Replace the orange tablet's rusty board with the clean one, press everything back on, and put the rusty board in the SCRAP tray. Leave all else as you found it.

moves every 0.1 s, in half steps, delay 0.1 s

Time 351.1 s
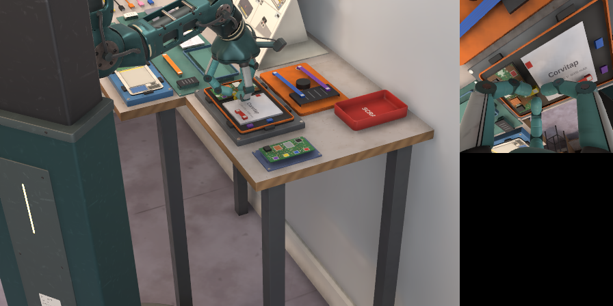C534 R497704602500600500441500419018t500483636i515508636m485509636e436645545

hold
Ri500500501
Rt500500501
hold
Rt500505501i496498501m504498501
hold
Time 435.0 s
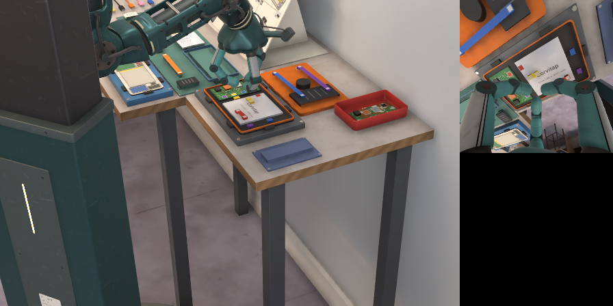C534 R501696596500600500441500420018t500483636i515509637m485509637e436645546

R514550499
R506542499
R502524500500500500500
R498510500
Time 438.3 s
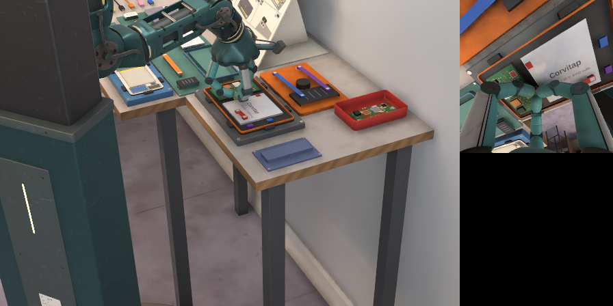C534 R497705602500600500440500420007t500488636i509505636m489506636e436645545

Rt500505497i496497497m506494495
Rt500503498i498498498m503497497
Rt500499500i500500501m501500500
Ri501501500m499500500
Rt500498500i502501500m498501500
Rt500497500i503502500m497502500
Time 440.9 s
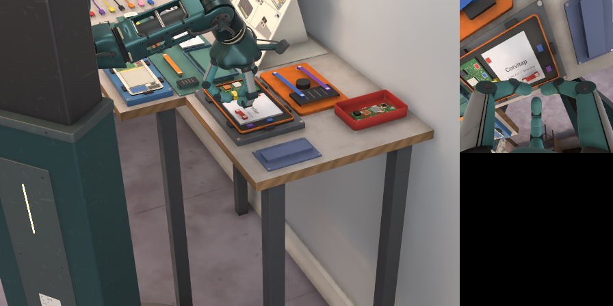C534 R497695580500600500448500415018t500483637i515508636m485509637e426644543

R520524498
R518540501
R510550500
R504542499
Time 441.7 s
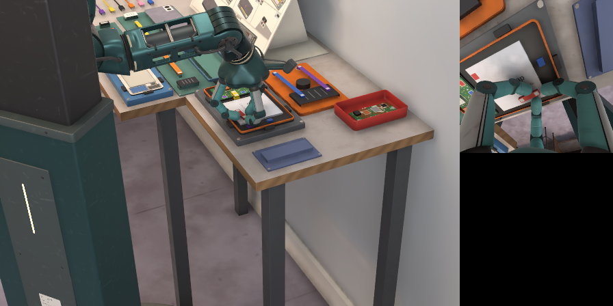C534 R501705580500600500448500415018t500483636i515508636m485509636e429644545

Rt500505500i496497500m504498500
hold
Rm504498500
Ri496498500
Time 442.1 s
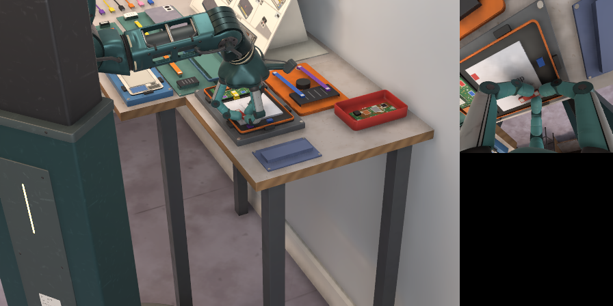C534 R501705580500600500448500415010t500487636i512507636m488507636e429644545

Rt500498500i496498500m499500500
Ri496498500
Rt500502499i499499499m503498499
Rt500504498i498499497m505497497
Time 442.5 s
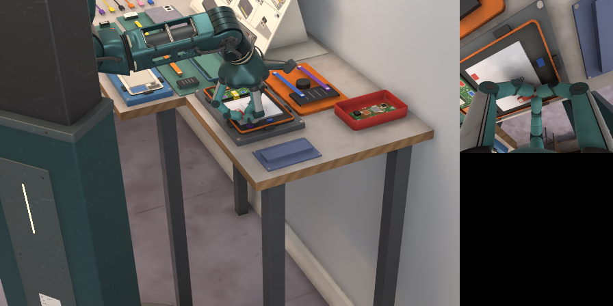C534 R501706580500600500448500415008t500486636i508505636m488507636e429644545

hold
R498498500i497499498
R498496500t500504498m506497497
R500494500m506496496
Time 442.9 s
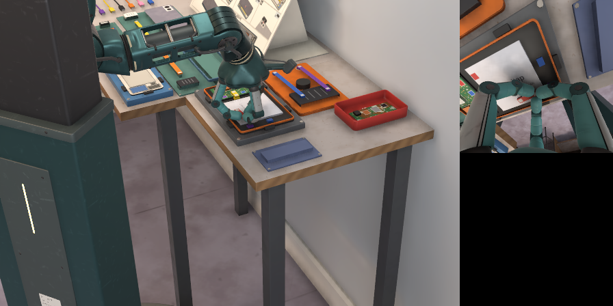C534 R501705580500600500448500415007t500487636i508504634m488507636e429644545

R500490500500502500500t500505497i497498498
R500482502m507496495
R505480513
R510480529500502500500
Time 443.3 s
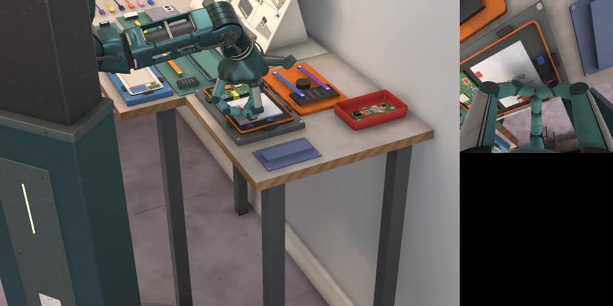C534 R501703580500600500447500415007t500487636i507504635m488507636e428644544

R518486550500506500500
R524492571500508500500
R527498578500508500500
R525504575500506500500
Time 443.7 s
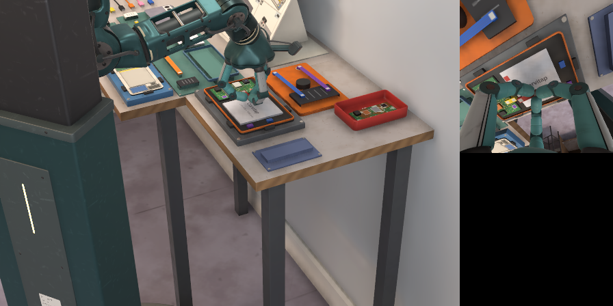C534 R505700592500600500444500417007t500487636i507504635m488507636e435645546

R519510557500504500500
R511516537502504500500
R505520515
R501520504
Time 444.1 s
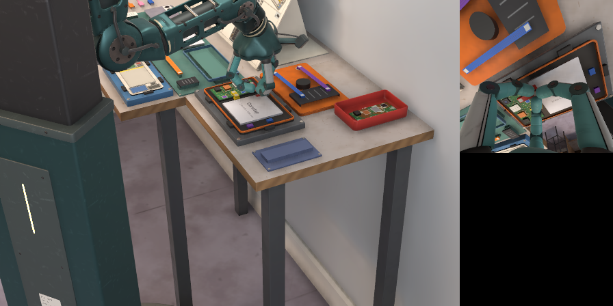C534 R508703602500600500441500419007t500487636i507504635m488507636e443645550

R500512500500500500500
R500506500t500506496i497499499m508496494
hold
hold
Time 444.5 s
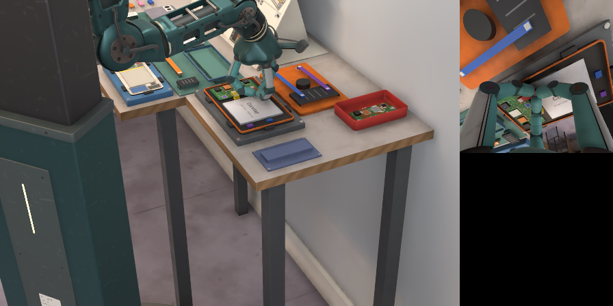C534 R508705603500600500441500420007t500487636i508504635m488507636e444645551

Rm508496494
Rt500503498i499499499m504498497
R500500500t500500499i499500500m501500500
Rt500499500i501501500m499500500
Rt500498500i502501500m498501500
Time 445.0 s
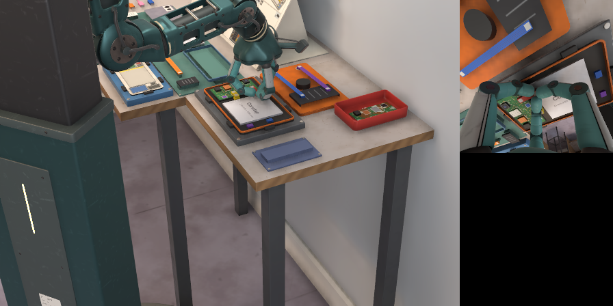C534 R508705603500600500441500420007t500487636i507504635m488507636e444645551

Rt500497500i503502500m497502500
Rt500497500i503502500m497502500
Rt500496500i506504501m497502500
Ri506503501
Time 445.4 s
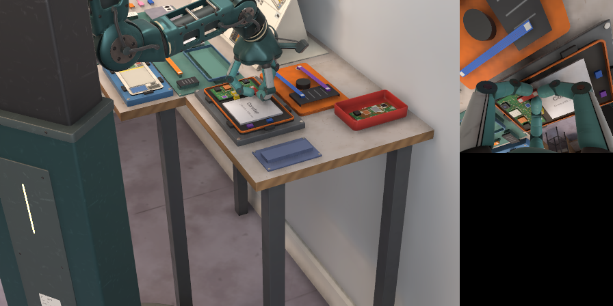C534 R508705603500600500441500420014t500484636i510506635m486508636e444645551

hold
hold
R500498500
R500494500
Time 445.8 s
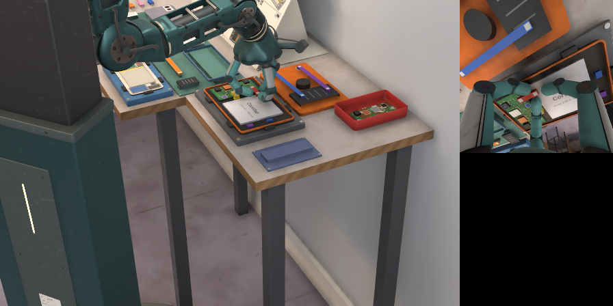C534 R508705603500600500441500420020t500481636i515509636m484509636e444645551

R500490500
R500490500
R500486500
R502478500
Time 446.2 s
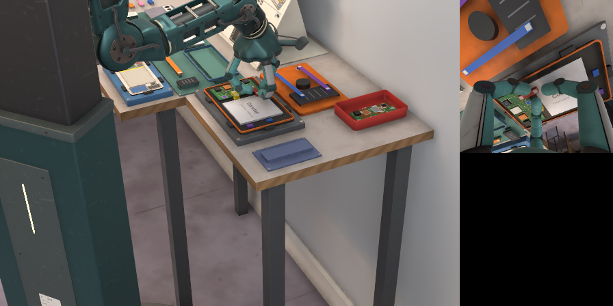C534 R508703603500600500441500420020t500481636i516509636m484509636e444645551

R516472501
R539470501
R561478500
R577490499
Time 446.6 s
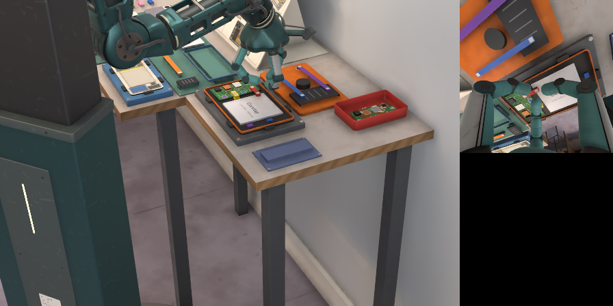C534 R514697603500600500441500420020t500481636i516509636m484509636e446645552

R575496500
R557498501
R533498500
R512500500
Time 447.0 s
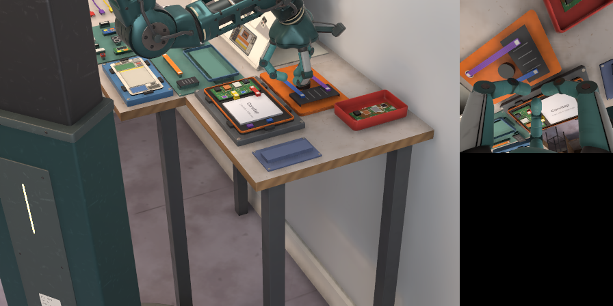C534 R527697603499600500441499420020t500481636i516509636m484509636e458643558

hold
hold
hold
R510510500
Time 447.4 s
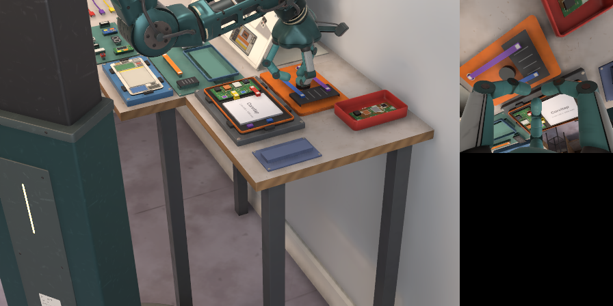C534 R528697603500600500441500420020t500481636i516509636m484509636e459642558

R520524500
R518540499
R512548498
R504542499
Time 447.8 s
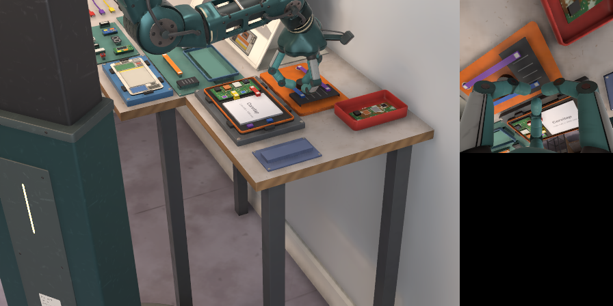C534 R531703603500600500441499419020t500481636i516509636m484509636e462641559

R500526500
hold
R500502500i501500501
Rt500500501
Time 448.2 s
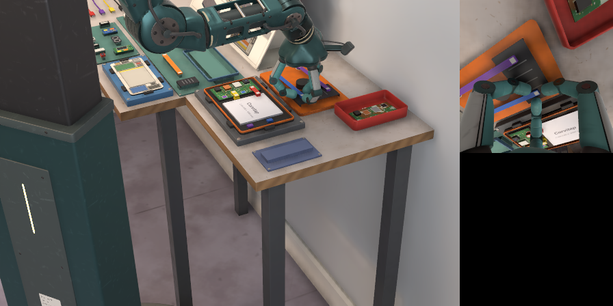C534 R532707603500600500441500420020t500481636i516509636m484509636e463641559

hold
Rt500502501i498499501m502499501
Rt500504501i496498501m504498501
Rt500505500
Rt500505500i496497500m504497500
Rt500504500i495497500m505497500
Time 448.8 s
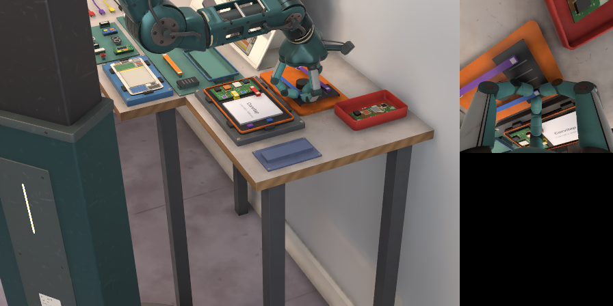C534 R532707603500600500441500420014t500485637i513508637m487508637e463641559

Rt500501500m502499500
Rt500498500i496497500m499500500
Rt500501499i498499498m503498498
Rt500504498i497498497m505497497
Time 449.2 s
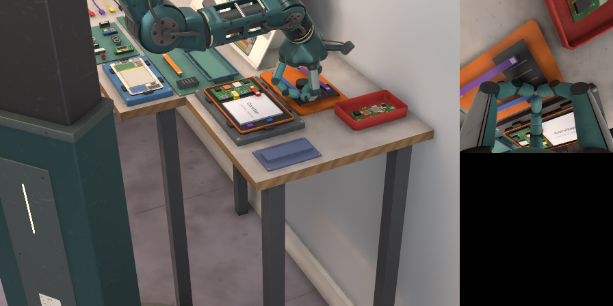C534 R532707603500600500441500420008t500486637i509505637m488507637e463641559

Rm505497497
hold
R498500500
R500498500t500503498m504497497
R500496500m505497497
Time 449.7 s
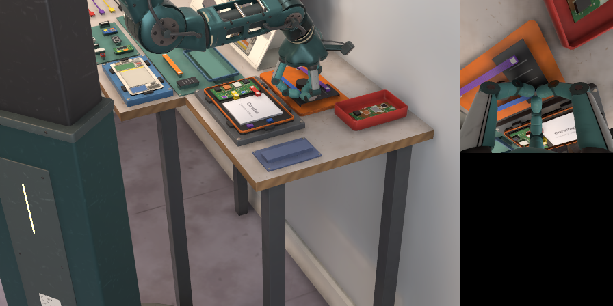C534 R532707603500600500441500420007t500488636i508505636m489506636e463641559

R500492500
R500486500t500504498i497498498m505496497
R500480500t500504497i497498497m506495495
R498470498
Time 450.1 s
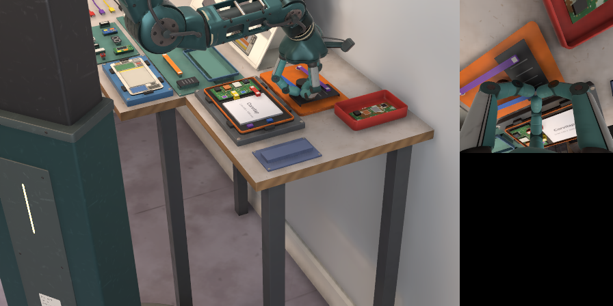C534 R532705603500600500441500419007t500488636i508505636m489506637e462641559

R497462494t500505496i495497496m507494494
R489456486
R481456477t500506496m507494494
R470466461i495497497m507494494
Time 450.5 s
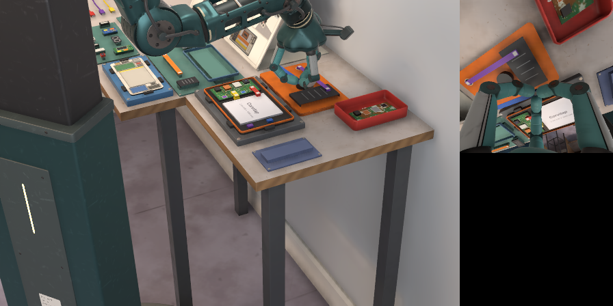C534 R530697601500600500441500420007t500488636i508505635m489506636e461642558

R461480446m507494494
R450492432m507494494
R445500427m507494494
R450510432m507494494
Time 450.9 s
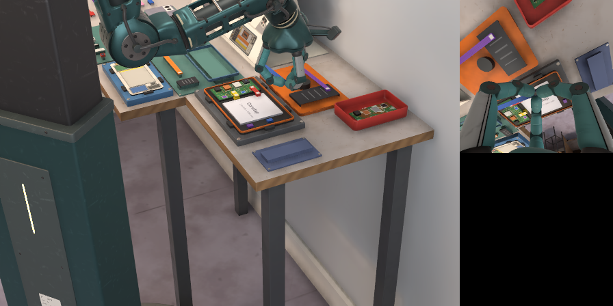C534 R521693589500600500441500420006t500488636i508505636m489506636e451644553

R461520446m507494494
R473534464m507493494
R484544479m507493494
R492540489m507493494
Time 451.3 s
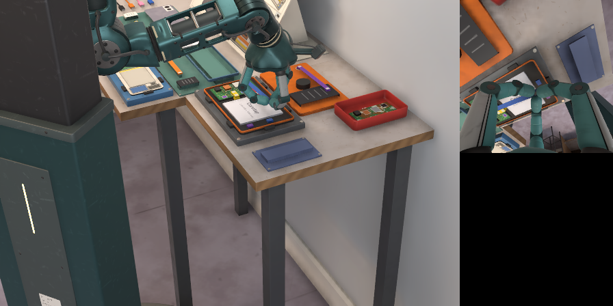C534 R514698578500600500441500420006t500488636i508505636m489506636e440645548

R499530496i496497497m507493494
R500522500i496497497m507493493
R500518500i496497497m507493493
R500510500t500504497i498499499m505494495
